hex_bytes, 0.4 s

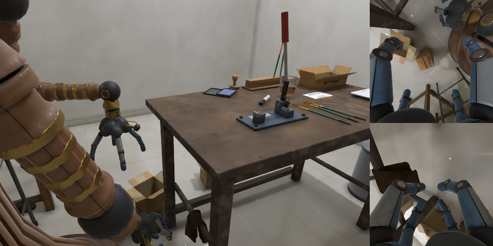R -104 878 729, 50 80 32, -84 37 41, 50, tips 0 -35 179, 35 0 179, 0 35 178, -35 0 179. L -294 536 873, 0 100 0, 42 0 -91, 195, tips 0 110 179, 110 0 179, 0 -110 179, -110 0 179. Camera 1108, 0 41 91, 100 0 0

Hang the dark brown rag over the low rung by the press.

done
